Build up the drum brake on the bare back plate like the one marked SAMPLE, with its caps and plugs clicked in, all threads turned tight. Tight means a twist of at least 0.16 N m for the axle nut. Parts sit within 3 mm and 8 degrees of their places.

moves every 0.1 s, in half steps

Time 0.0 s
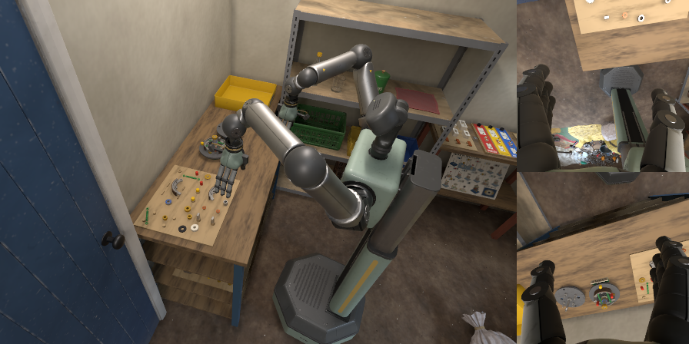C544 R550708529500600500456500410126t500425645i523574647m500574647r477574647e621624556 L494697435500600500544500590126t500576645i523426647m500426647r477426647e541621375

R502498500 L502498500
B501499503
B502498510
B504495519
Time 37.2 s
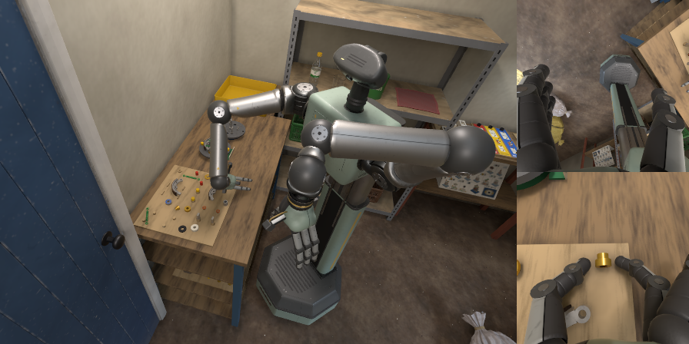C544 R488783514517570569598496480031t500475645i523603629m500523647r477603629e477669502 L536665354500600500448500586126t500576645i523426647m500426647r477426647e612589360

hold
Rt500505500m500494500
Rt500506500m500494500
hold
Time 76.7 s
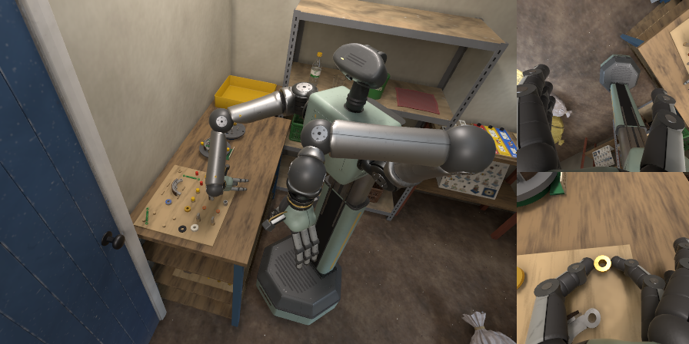C544 R487783514525561575596497471021t500479645i523590638m500518647r477590639e480674494 L536665354500600500448500586126t500576645i523426647m500426647r477426647e612589360

Rt500497500i500505497m500504500r500505497
Ri500508494r500508494
Ri500510493r500509493
Ri500508494r500508494
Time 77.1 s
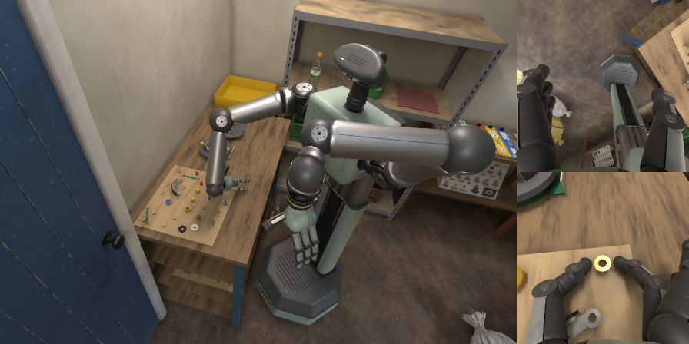C544 R487783514525561575596497471027t500476645i523599633m500522647r477598633e480674494 L536665354500600500448500586126t500576645i523426647m500426647r477426647e612589360

Ri500505496
Ri500502498r500503497
Ri500501499r500501499
Ri500503497r500501499
hold
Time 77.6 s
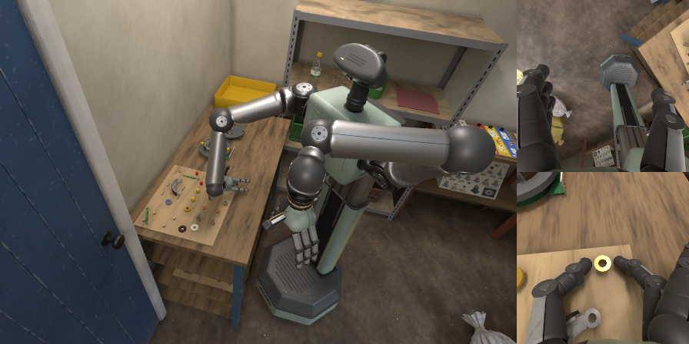C544 R487783514525561575596497471028t500476645i523600631m500522647r477602630e480674494 L536665354500600500448500586126t500576645i523426647m500426647r477426647e612589360

R500498502
R500492502
R502484502t500499500m500501500
R502474502498502502500t500498500m500502500
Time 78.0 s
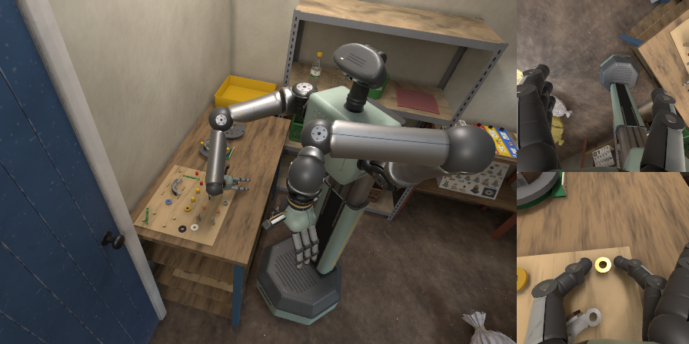C544 R487781514525561575596497471028t500476645i523600631m500522647r477602629e479672494 L536665354500600500448500586126t500576645i523426647m500426647r477426647e612589360

R502466502496506502500
R500468504490516505500
R500474506480528507500
R500484506469544514500
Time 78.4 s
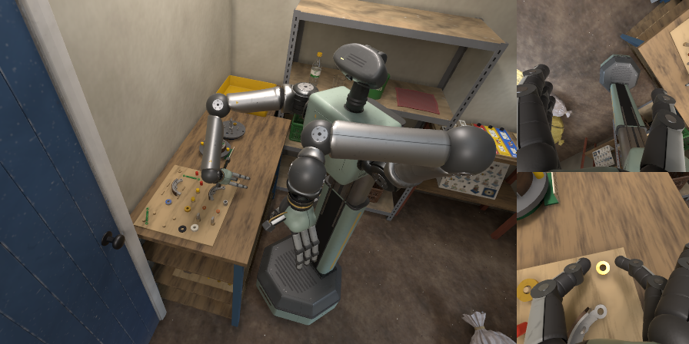C544 R487775514531568566592497460031t500475645i523600631m500524647r477602629e476664506 L536665354500600500448500586126t500576645i523426647m500426647r477426647e612589360

R501492508462558523500
R501494512458564531500
R503496512459568537500e544470691 Le492502501
R507496508465568541500
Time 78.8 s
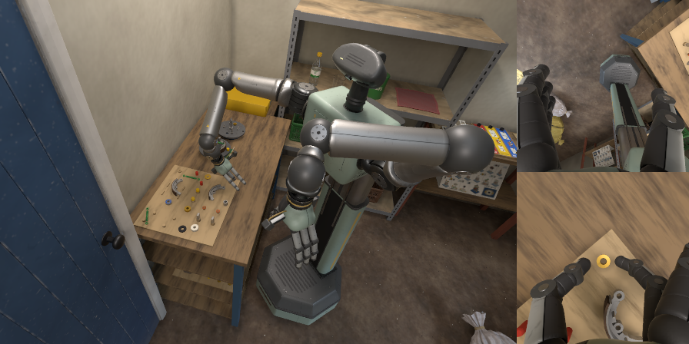C544 R486775516532592521559498419031t500475645i523600631m500524647r477602629e479655545 L536665355500600500448500586126t500576645i523426647m500426647r477426647e612589360

R508496503471566544500
R506496502477562542500e590524636
R506498502485552537500e582534602
R504498504492536527500
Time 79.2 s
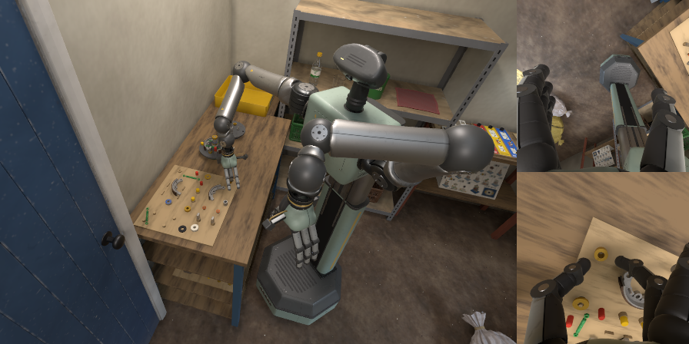C544 R487775517507600498521497402031t500475645i523600631m500524647r477602629e497660575 L536665355500600500448500586126t500576645i523426647m500426647r477426647e612589361

R502498502495520516500
R502498500499508508500
hold
R504500500500500500500
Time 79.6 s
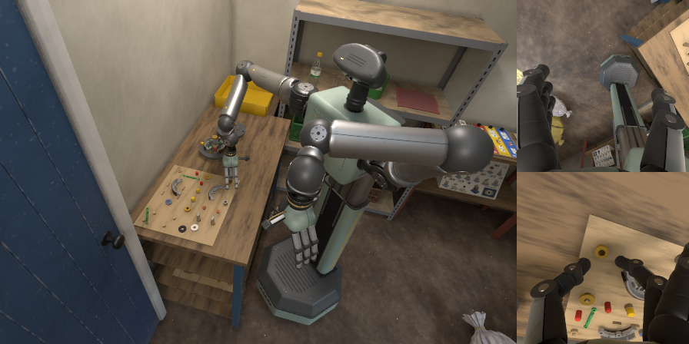C544 R487774517501600497515496401031t500475645i523600631m500524647r477602629e501660579 L536665354500600500448500586126t500576645i523426647m500426647r477426647e612589360

hold
hold
hold
R502504500
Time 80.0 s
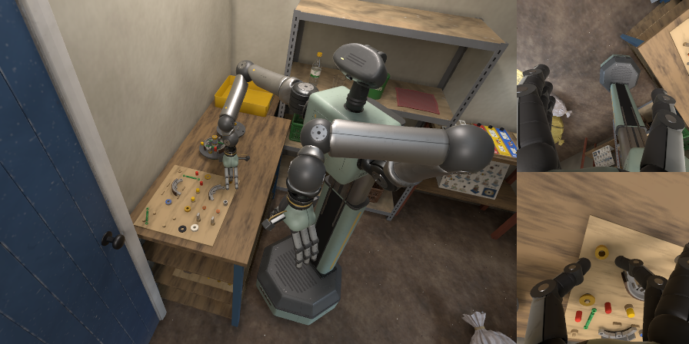C544 R487775517501600496515496401031t500475645i523600631m500524647r477602629e501660579 L536665355500600499448500586126t500576645i523426647m500426647r477426647e612589360

R502512500
R502518500500500502500
R502522500
R502520502
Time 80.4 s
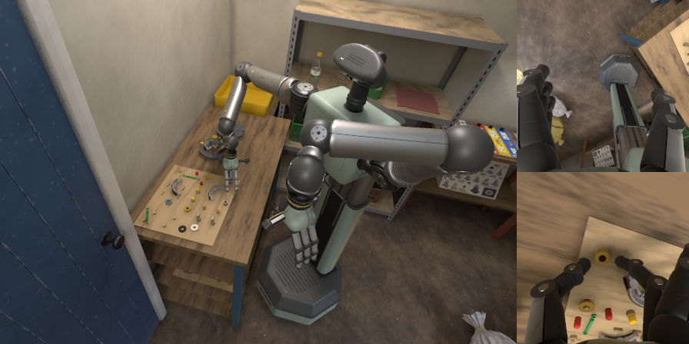C544 R487779517500600497515497401031t500475645i523600631m500524647r477602629e500661577 L536665354500600500448500586126t500576645i523426647m500426647r477426647e612589360

R502516500e496510496
R502512500e498512496
R502506500e500512496
R502502498
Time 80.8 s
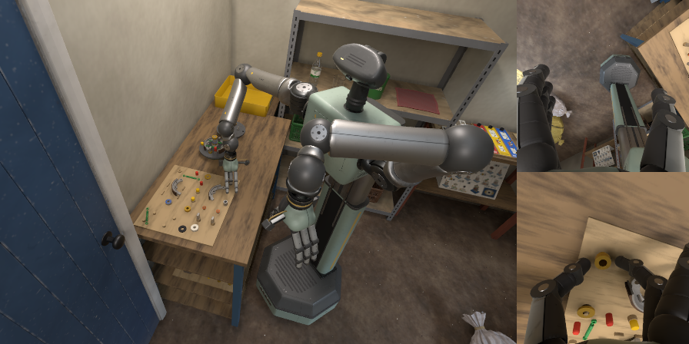C544 R487782517500600497515497401031t500475645i523600631m500524647r477602629e499663577 L536665355500600499448500586126t500576645i523426647m500426647r477426647e612589361

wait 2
Rt500502500i500502498m500497500
Rt500505500m500494500
Rt500509500
Rt500505500m500494500
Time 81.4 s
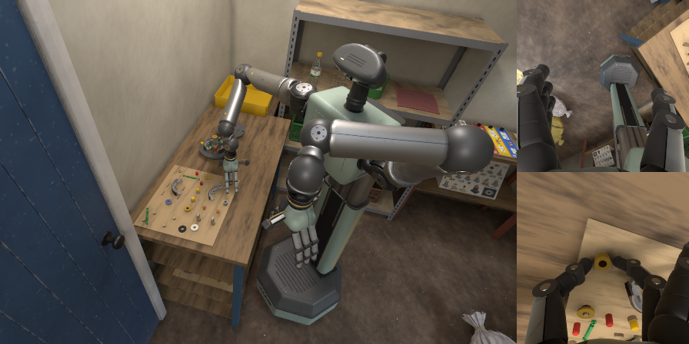C544 R487782517500600496515496401024t500478645i523600632m500519647r477602629e499664577 L536665355500600500448500586126t500576645i523426647m500426647r477426647e612589360

Rt500505500m500494500
Rt500501500m500498499
Rt500505498i500502498m500493497r500498501
Rt500508497i500499501m500488495r500494505
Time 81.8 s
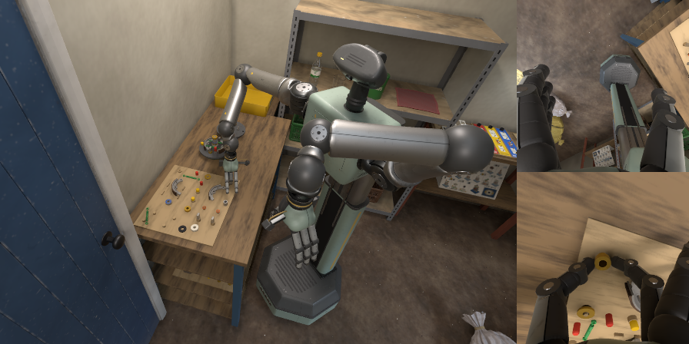C544 R487782517500600496515496401019t500481645i523599632m500517647r477602630e499664577 L536665355500600500448500586126t500576645i523426647m500426647r477426647e612589360

Rt500510496i500496504m500485494r500494505
Ri500494505r500494505
Rt500510497i500493505r500494505
Rt500506498i500493505m500491497r500493505
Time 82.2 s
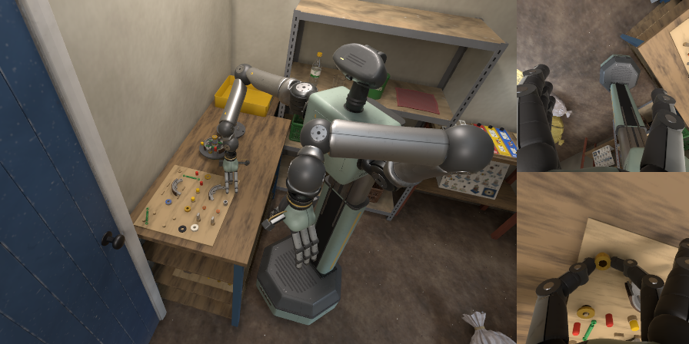C544 R487782517500600496515496401016t500482644i523594637m500516646r477595635e499664577 L536665355500600500448500586126t500576645i523426647m500426647r477426647e612589360

Rt500504499i500496503m500494498r500493504
Ri500498501r500494504
R502496500i500500499r500495503
R502494500i500502499
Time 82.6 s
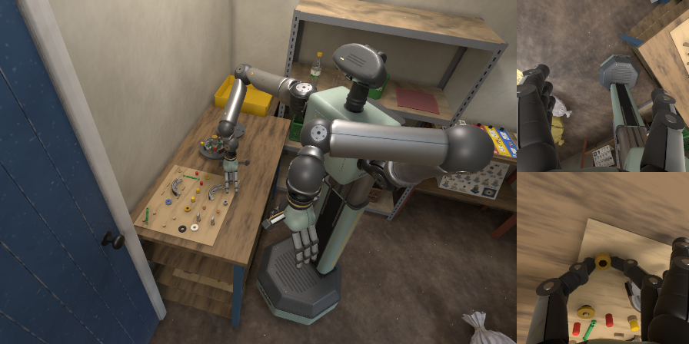C544 R487782517500600496515496401017t500482645i523589640m500517646r477588640e499664577 L536665355500600500448500586126t500576645i523426647m500426647r477426647e612589360

R502492500i500499500
R502490502i500497502
R502488506i500498501
R501484514i500497501
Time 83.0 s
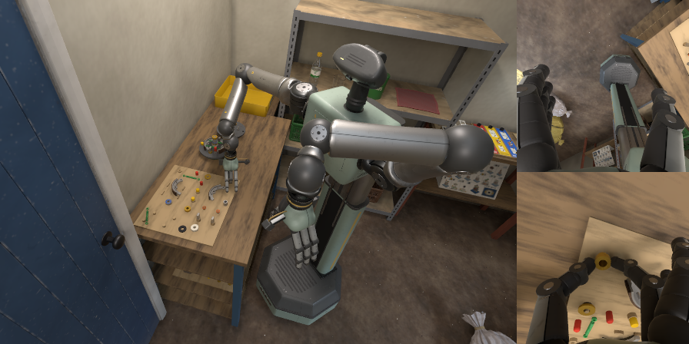C544 R487780517500600496515496401017t500482645i523588640m500517646r477586641e500663578 L536665355500600500448500586126t500576645i523426647m500426647r477426647e612589360

R498468530500498500500
R497452548500496500500
R495438573500494500500
R493432591500490500500m500493498
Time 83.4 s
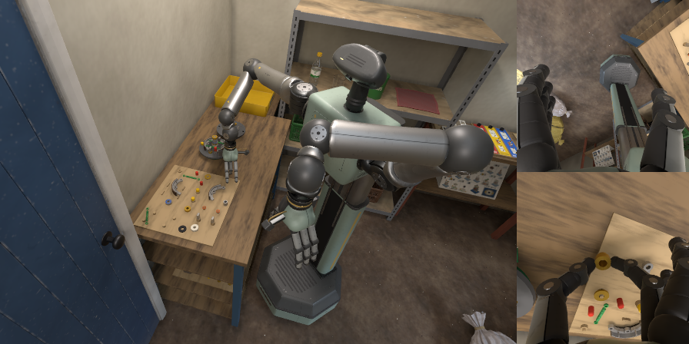C544 R485771528501600496518496402017t500482645i523586641m500517646r477586641e512660588 L536665354500600500448500586126t500576645i523426647m500426647r477426647e612589360

R492438605502488500500t500506498i500499501m500491497r500498501
R490452611502488500500t500507498i500497502m500490497r500496502e591498544
R488470613502486500500t500508497i500496503m500488496r500495503e579502532
R486484615500482500500t500509497i500494503m500487495r500495503e560498522
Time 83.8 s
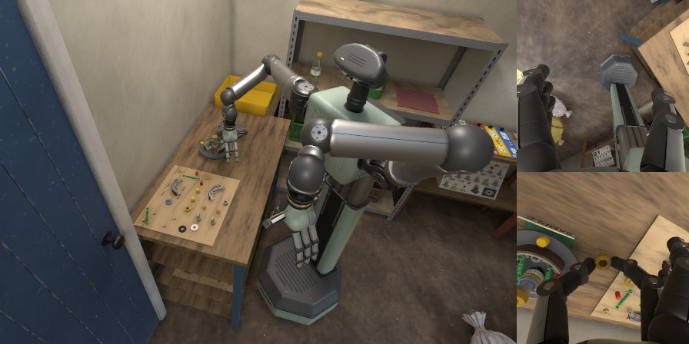C544 R483760549501600496526496404017t500482645i523584642m500516647r477584642e533659599 L536665355500600500448500586126t500576645i523426647m500426647r477426647e612589361

R488494613500480500500m500486494r500496502e547494515
R490496615502480500500i500496502e539494509
R490498615502480500500m500486495e523494506
R490502615502482502500t500509496i500498501r500498500e514492505
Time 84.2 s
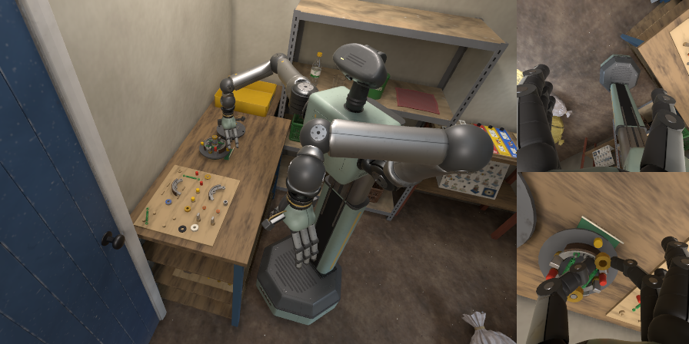C544 R480759578503600497542496409016t500482645i523579645m500516646r477579645e542657601 L536665355500600499448500586126t500576645i523426647m500426647r477426647e612589361

R488512615502484502500e502492500
R488522613502486500500e486500497
R490536605500488500500
R491546597500490502500
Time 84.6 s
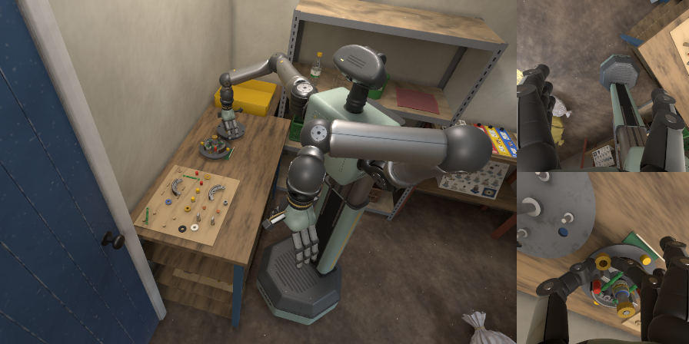C544 R478763600504600497550496414016t500483644i523578645m500516647r477577645e539657601 L536665355500600500448500586126t500576645i523426647m500426647r477426647e612590361

R494544579502492502500
R496538558502494502500
R499524536
R501512518
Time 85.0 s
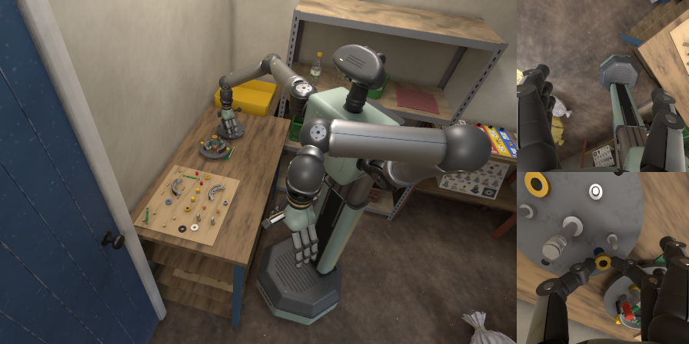C544 R476773617503600497555496417016t500483644i523578645m500516647r477577645e532658599 L536665355500600499448501586126t500576645i523426647m500426647r477426647e612590361

R503504508
hold
hold
hold
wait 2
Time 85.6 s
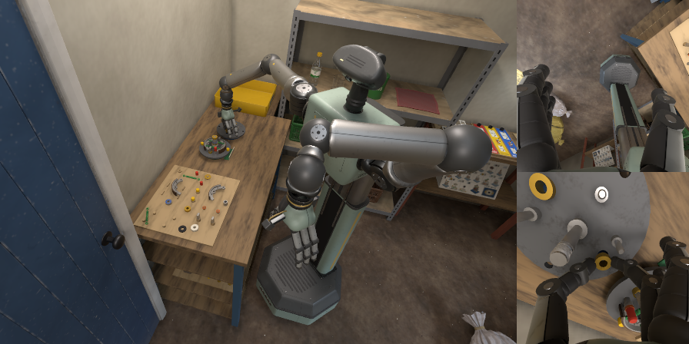C544 R476773618503600498555496417016t500483644i523578645m500516647r477577645e532658598 L536665355500600499448501586126t500576645i523426647m500426647r477426647e612590361

R504496498
hold
hold
hold
R502502498500500498500
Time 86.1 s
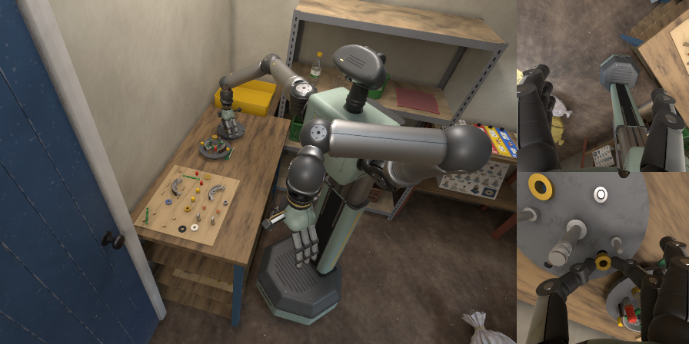C544 R476773618503600498555497416016t500483644i523578645m500516647r477577645e532658599 L536665355500600499448501586126t500576645i523426647m500426647r477426647e612590361

R500506498498500498500
R500506498
R502504500
R504502500
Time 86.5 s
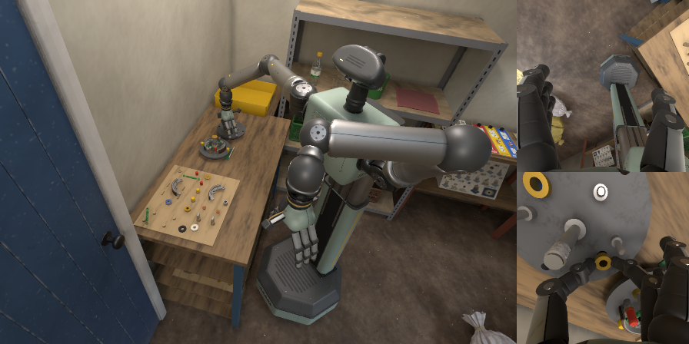C544 R475775618504600497555495416016t500483644i523578645m500516647r477577645e530659598 L536665355500600499448501586126t500576645i523426647m500426647r477426647e612590361

R506500502
R504500498
hold
R500498496
